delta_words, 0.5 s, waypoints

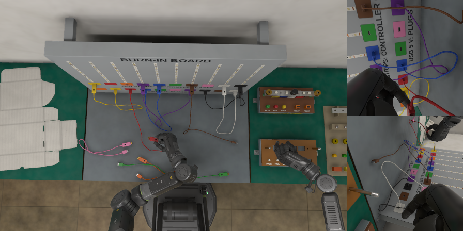R 485 1112 18, 1 59 81, -100 0 1, 16, tips 15 25 124, 15 69 125, 6 43 74, -10 40 66, -21 39 59. L -65 1140 37, -79 59 17, -21 0 -98, 5, tips 15 -32 124, 17 -60 126, 7 -45 62, -10 -43 56, -22 -42 51. Base. Camera 1275, 1 99 13, 100 -1 0

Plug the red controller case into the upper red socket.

R right 0 tipaway 0 open 1t500500500i500500500m500500500r500500500l500500499 L left 73 up 15 away 28 tipnear 11 cw 12 tipright 5 close 5t503480493i502521492m500500500r500500500l500500500 B500500500
